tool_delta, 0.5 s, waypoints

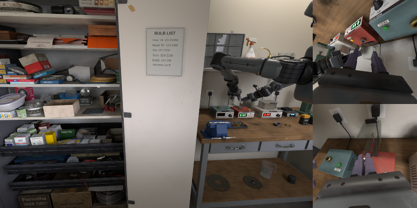R 827 390 1411, -41 55 73, 90 11 42, 10. L 716 354 1334, 51 70 50, -70 0 71, 40. Base. Camera 434, 0 30 95, 100 -1 0

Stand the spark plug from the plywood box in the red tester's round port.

R493501506500500500490 L500500500 B500500500
